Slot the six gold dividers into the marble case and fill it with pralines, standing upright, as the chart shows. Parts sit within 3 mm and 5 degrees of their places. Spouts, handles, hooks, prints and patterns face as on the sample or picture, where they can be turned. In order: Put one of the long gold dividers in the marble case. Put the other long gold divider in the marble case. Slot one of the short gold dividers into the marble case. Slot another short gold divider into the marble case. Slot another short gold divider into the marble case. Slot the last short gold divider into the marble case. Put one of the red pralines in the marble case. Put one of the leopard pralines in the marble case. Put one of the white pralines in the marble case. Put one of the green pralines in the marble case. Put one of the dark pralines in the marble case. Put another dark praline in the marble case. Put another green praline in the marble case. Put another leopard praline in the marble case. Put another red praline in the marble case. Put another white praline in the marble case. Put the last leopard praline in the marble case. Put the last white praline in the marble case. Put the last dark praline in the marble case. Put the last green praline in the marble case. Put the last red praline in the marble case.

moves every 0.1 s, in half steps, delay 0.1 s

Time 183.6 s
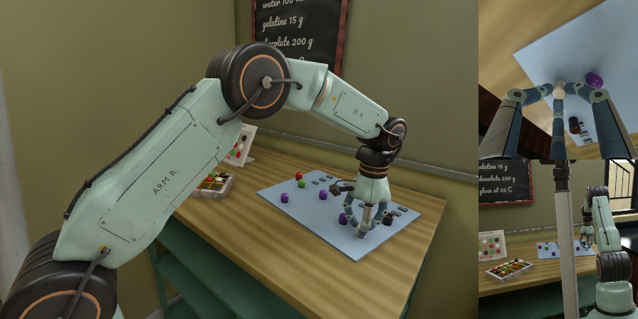C523 R579600378500600500540500592021t500482647i517510646m484509647e505505344

R491444504
R478428511
R452436526
R428454541
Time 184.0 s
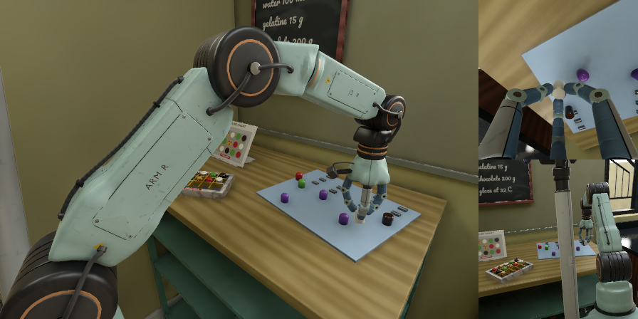C523 R575588380500600500540500592021t500482647i517510646m484509647e501501343

R413470549
R408484550
R409490552
R409496552
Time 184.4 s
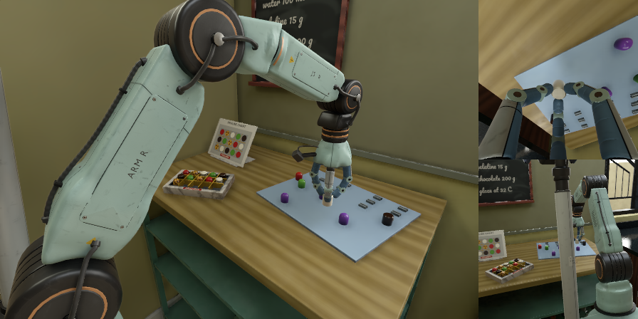C523 R556582390501600500540500592021t500482647i517510646m484509647e489492344

R406498554
R409498552
R406500551
R406502551
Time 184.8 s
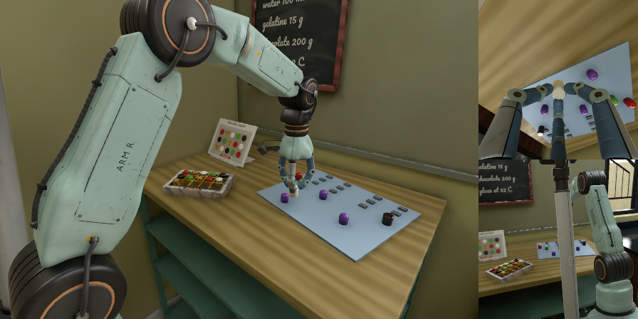C523 R536581402501600500540500592021t500482647i517510646m484509647e478487344

R408500553501500502500
R408500553
R406500554
R408500553
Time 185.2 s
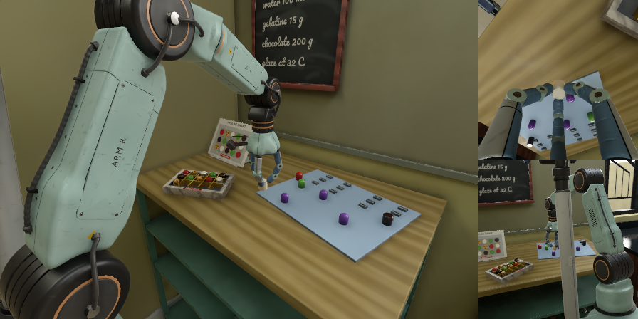C523 R515582413501600500540500592021t500482647i517510646m484509647e471484346

R408500553
R408500553
R408500553
R409498552
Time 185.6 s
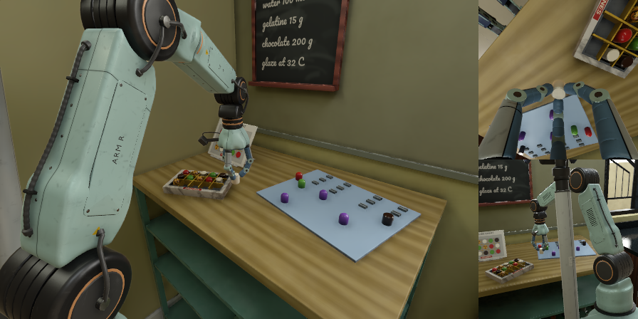C523 R494582424501600500540500592021t500482647i517510646m484509647e465484349

R408500553
R405502552
R408504553501500502500
R409508552
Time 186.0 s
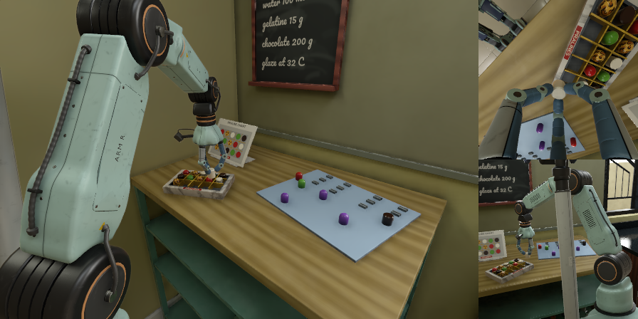C523 R474582435501600499540500592021t500482647i517510646m484509647e460486355

R409516552
R413524549
R430544540
R454558528
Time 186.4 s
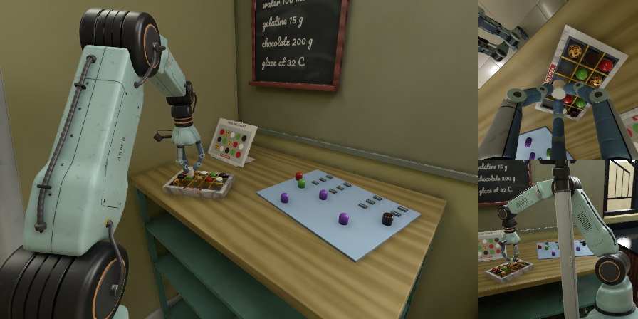C523 R453588447501600499540500592021t500482647i517510646m484509647e453491366

R476556515
R493542505
R500524500
R502510499
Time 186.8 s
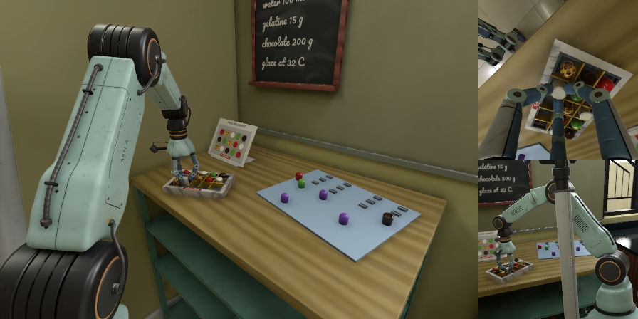C523 R450597448500600499540500592021t500482647i517510646m484509647e452495370

R502504499
hold
hold
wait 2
R500504500t500502499i497499499m503498499
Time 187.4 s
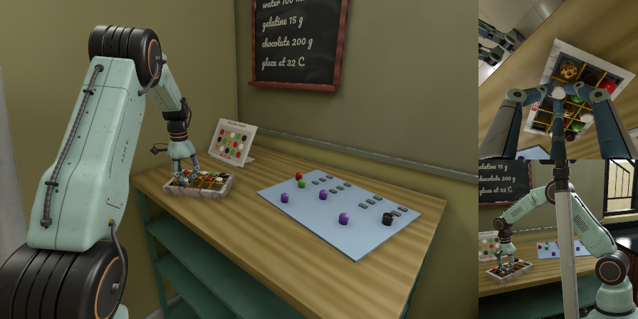C523 R450598448500600500540500592021t500482647i517510646m484509647e452495371

R500508500t500499500i499500500m501500500
Rt500498500i502501500m498501500
Rt500497500i503502500m497502500
hold
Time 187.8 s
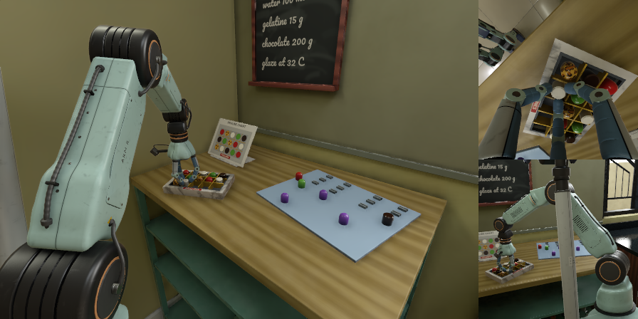C523 R450599448500600500540500592024t500480647i518510647m483510647e452495371

Ri501501500m498501500
Ri499500500
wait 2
R502488499t500494500i505503500m494503500
R506472498
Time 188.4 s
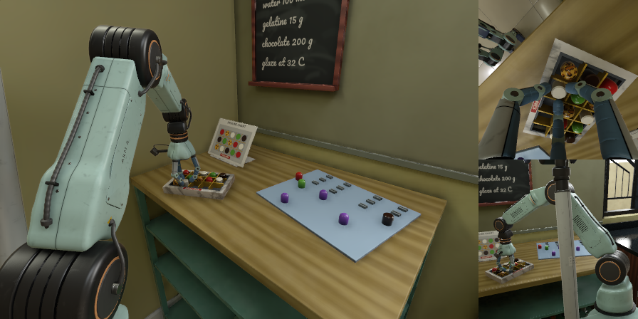C523 R450599448500600500540500592027t500478647i519511647m481511647e452495371

R523454491500504500500
R548446481500506500500
R574456470500510500500
R594470463502512499500
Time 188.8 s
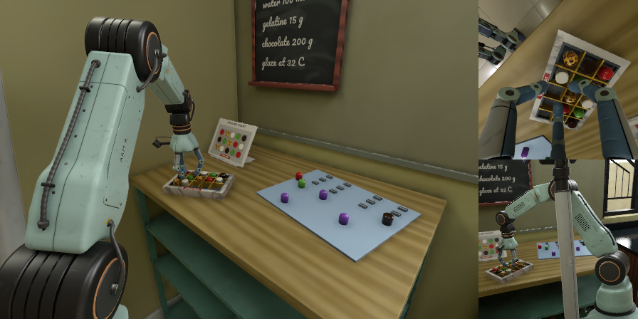C523 R457589446500600500543500590039t500472647i524514647m476514647e456491364

R599484460500512500500
R599490460499514498500
R602496460499514498500
R603498459500514497500
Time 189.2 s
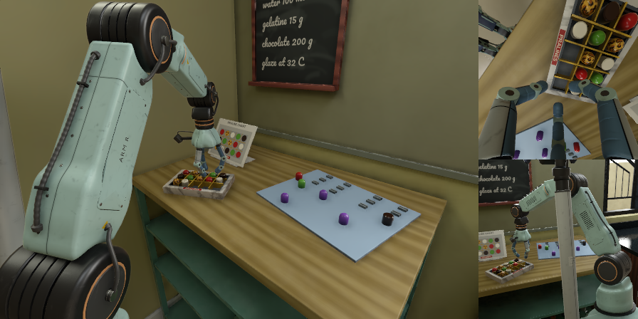C523 R476585438500600501551500586039t500472647i524514647m476514647e461488359

R603500459500514497500
R602500460500514497500
R603500459499514498500
R602500460499512498500
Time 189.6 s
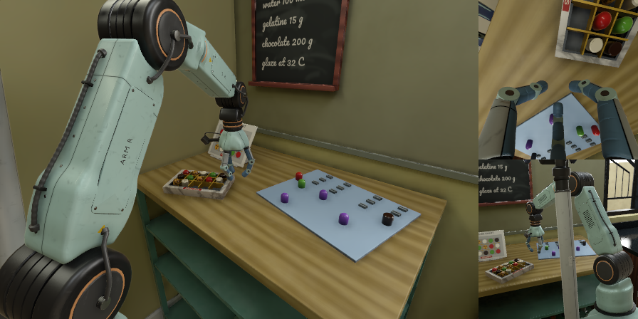C523 R502585429501600501560498580039t500472647i524514647m476514647e470488354

R603502459500512497500
R600502459500514497500
R602500460500514497500
R603500459500514497500
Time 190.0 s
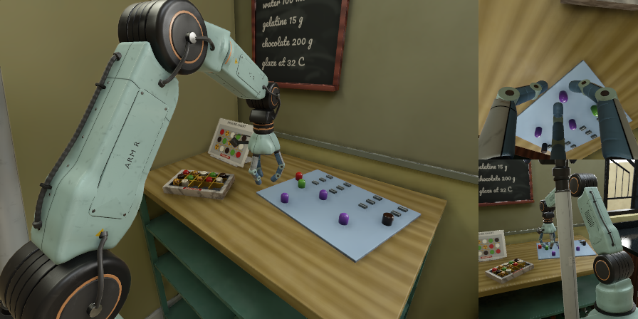C523 R525585420502600501568498573039t500472647i524514647m476514647e478490353

R603500459502514499500
R602500460502514499500
R600500459499514498500
R600500459499514498500
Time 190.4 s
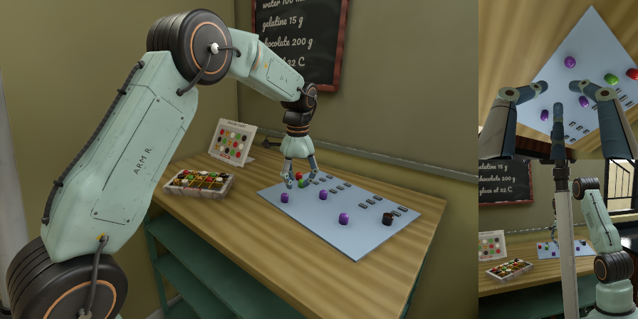C523 R545585412502600502575497566039t500472647i524514647m476514647e485494352

R602500460500514497500
R603500459500514497500
R602502460500512497500
R603504459500512497500
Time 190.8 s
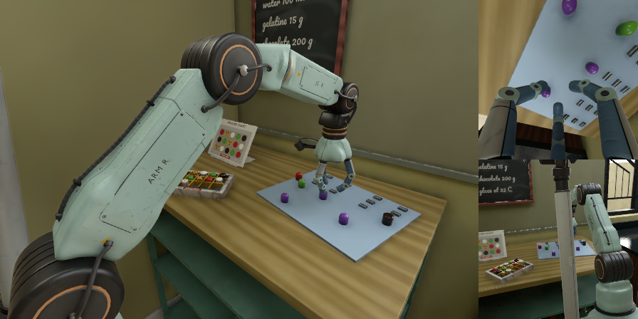C523 R567585404503600502581497558039t500472647i524514647m476514647e497502352

R603508459502514499500
R598514462502514499500
R594528463500512497500
R581536470500510497500
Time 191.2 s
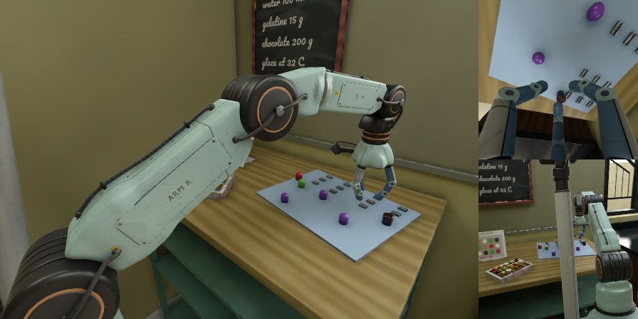C523 R590587395503600502587496550039t500472647i524514647m476514647e512519351

R552540480500508497500
R526538492
R507522500
R503510500
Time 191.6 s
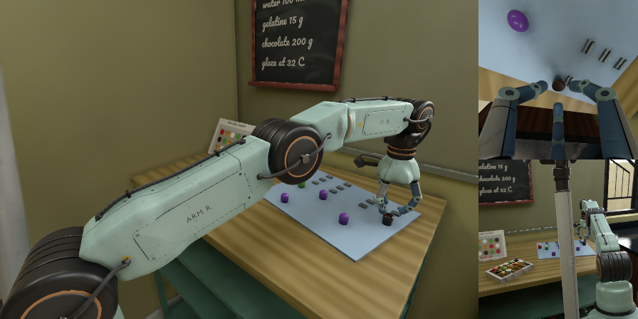C523 R602596390504600502589495545039t500472647i524514647m476514647e521536350

R501504502500500500500
hold
hold
hold
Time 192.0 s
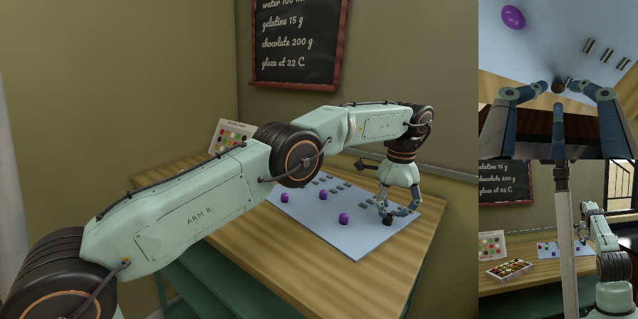C523 R602597390504600502589495545039t500472647i524514647m476514647e522537350

hold
R500512500t500505500i495497500m505497500
R500522503
R500520503t500505500m505497500
R500516500t500505500i495497500m505497500
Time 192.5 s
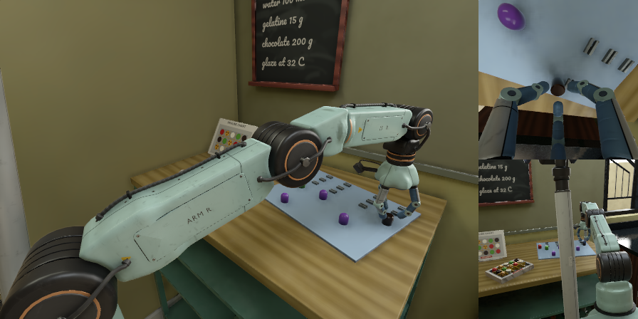C523 R602599391504600502589495545032t500476647i521512647m479512647e521537350

Rt500505500i495497500m505497500
R500502500t500505500i495497500m505497500
Rt500501500i495497500m501500500
Rt500504498i496497497m505497497
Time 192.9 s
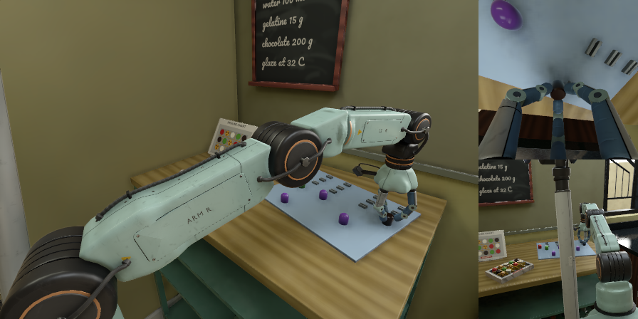C523 R602601391505600502589495545023t500481647i516510648m483510648e521537350

Rt500505497i494496496m508496496
Rt500504498i496498497m506497497
R500498500
R500484500
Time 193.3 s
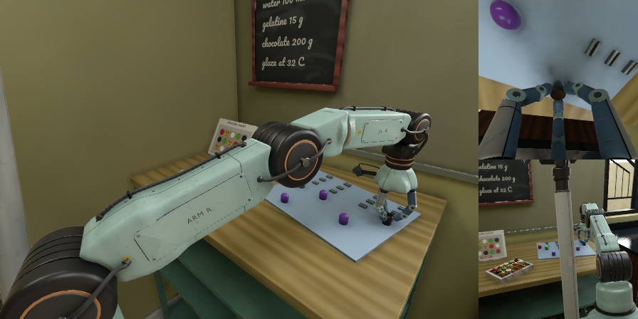C523 R602601391504600502589495545021t500481647i516509647m484510647e521537350

R498466501
R490442502
R474426508500498500500
R445432522500494500500
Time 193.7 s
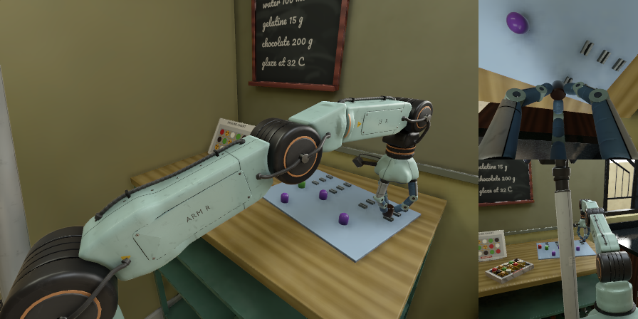C523 R601592391505600502589495545021t500481647i516509646m484510647e521535350

R417454534500490500500
R401468540498490501500
R397482541498490501500m505496498
R398492540498488501500t500504498i495497497
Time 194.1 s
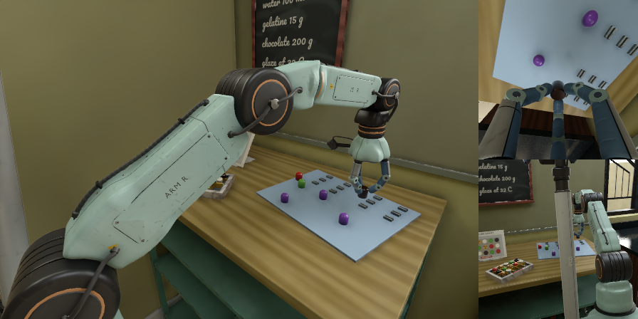C523 R583583399505600502586495551021t500481647i516509646m484510647e508513351

R398496540500488503500t500505498m506495497
R397500541500490503500i495497498
R400500541500490503500m506496497
R400500541500490503500
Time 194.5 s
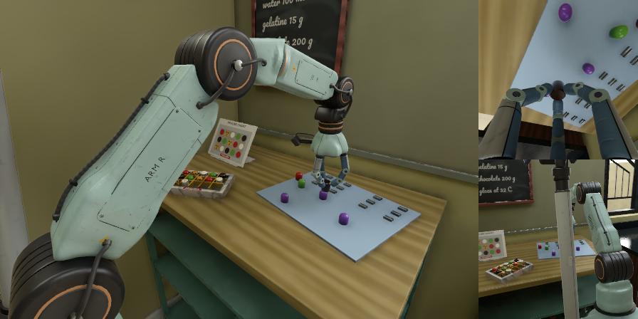C523 R560582407504600502582496558021t500481646i516509646m483509647e493499352

R397500541500488503500
R398500540498488501500
R400498541498490501500
R400498541500490503500
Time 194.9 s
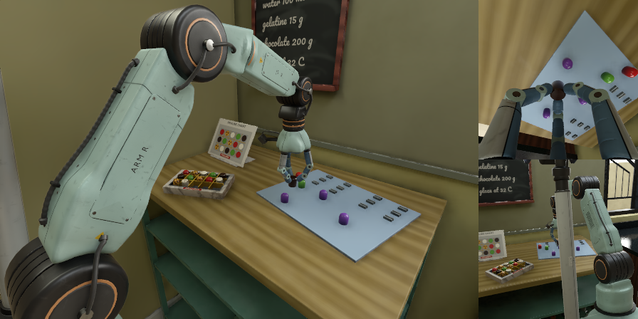C523 R537582416504600501576497565021t500481646i516509646m484509647e482492352

R398500543500488503500
R400500541500488503500
R400500541500490503500
R398500540500490503500
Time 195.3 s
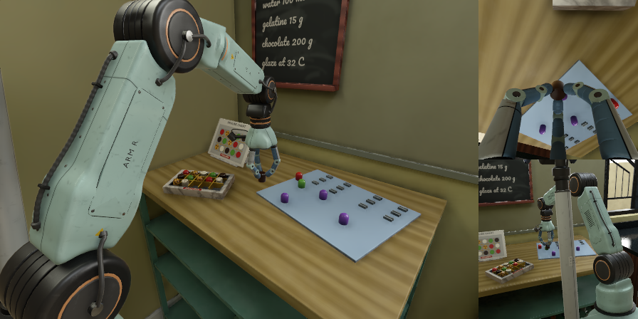C523 R515582425502600501571498571021t500481646i516509646m484509647e473489353

R398500540500490503500
R396500544500490503500
R398500543501488502500
R398504543501488502500
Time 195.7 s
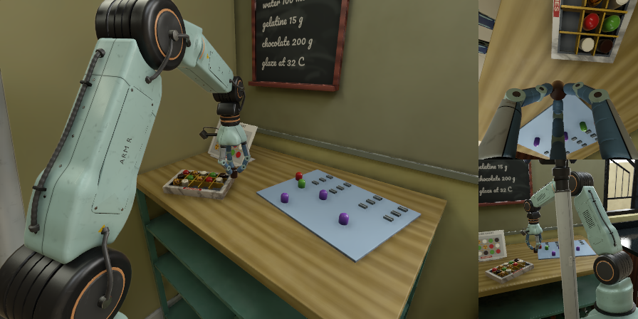C523 R492582433502600500565499576021t500481646i516509646m484509647e466487355

R397506541500490503500
R398514543500490503500
R404522541500490503500
R421542531500492503500
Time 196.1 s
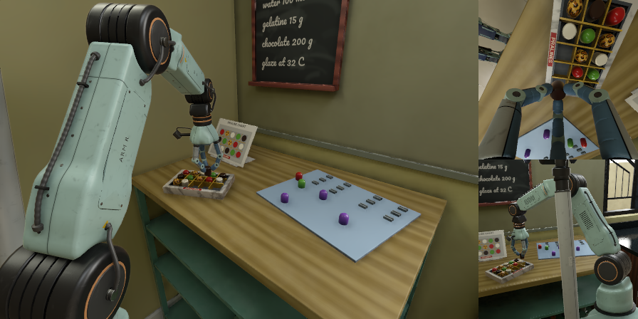C523 R470584442501600500558499581021t500481646i516509646m484509647e459489360

R441558524501494502500
R470556514501496502500
R491544504
R500528500
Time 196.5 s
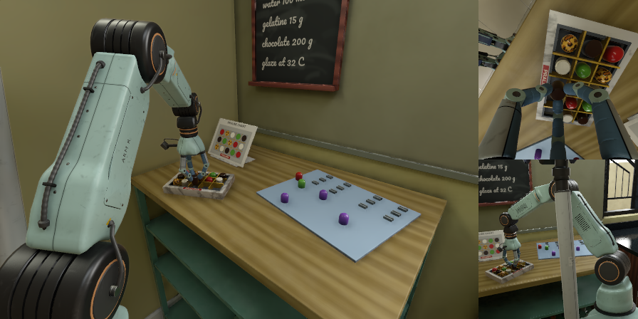C523 R459596446500600500555500583021t500481646i516509646m484509647e456494368

R502514499
hold
hold
hold
hold
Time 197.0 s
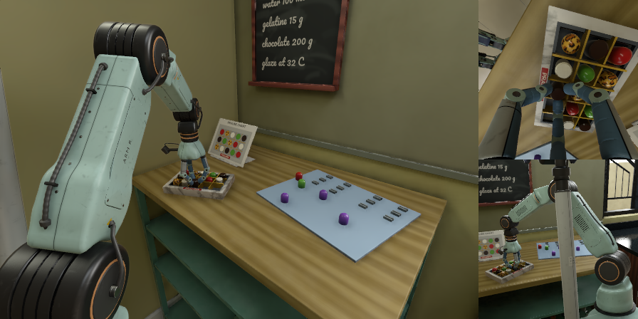C523 R459598446500600500555500583021t500481646i516509646m484509647e456494369

hold
R500502500t500502499i497499499m503498499
R503504500t500501500i499500500m501500500
R503504500t500498500i502501500m498501500
Rt500498500i502501500
hold
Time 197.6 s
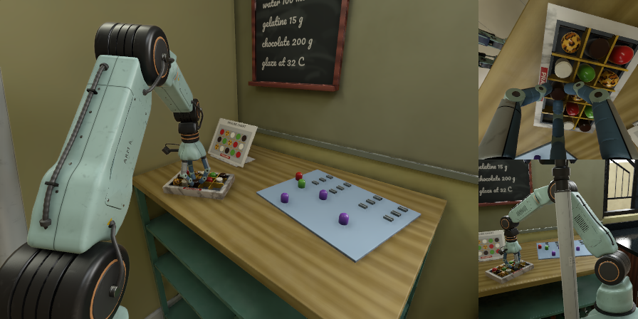C523 R459599446500600500555500583024t500480647i517510647m482510647e456494369

Rt500499500
Rm499501500
Ri501500500
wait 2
R500488500t500494500i506504500m495503500
R503472500
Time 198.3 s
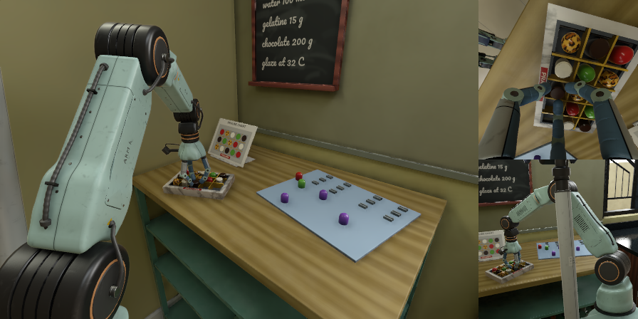C523 R459598446500600500555500583028t500478647i519511647m481511647e456494369

R522456499
R545448498i502501500
R572456498500502500500
R595470499502504499500
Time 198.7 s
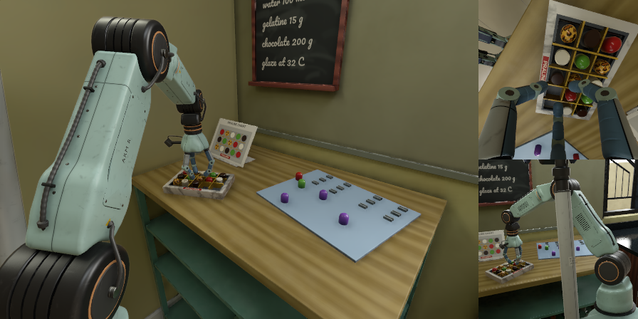C523 R466589446500600500555500583039t500472647i524514647m476514647e459492366

R605484499
R606490498499502498500
R609496499
R606498498502504499500
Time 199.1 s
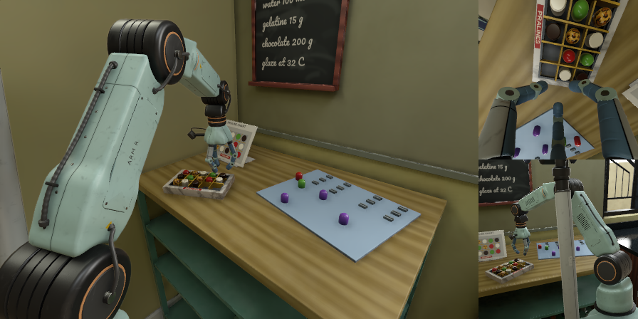C523 R486585446500600501557500582039t500472647i524514647m476514647e465494366

R605500499
R606500498500502497500
R606502498500502497500
R605500499500504497500
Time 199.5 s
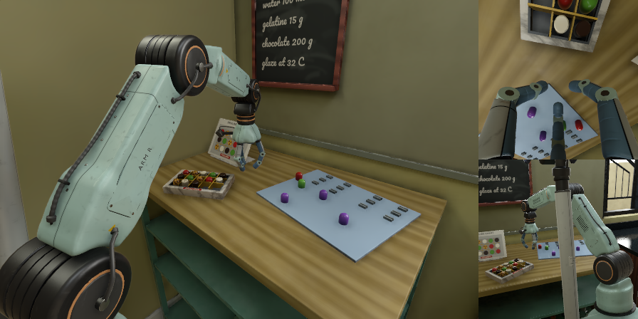C523 R513585446500600501559499581039t500472647i524514647m476514647e477502369

R605502499
R606506498502502499500
R606512498502504499500
R602518499
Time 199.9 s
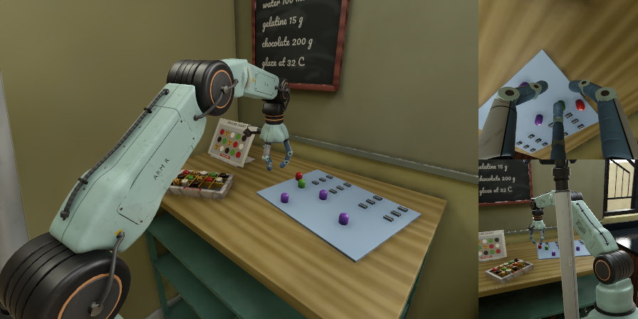C523 R533586447501600502560498580039t500472647i524514647m476514647e486511373

R592530499
R579538501500502497500
R547540501
R520536501
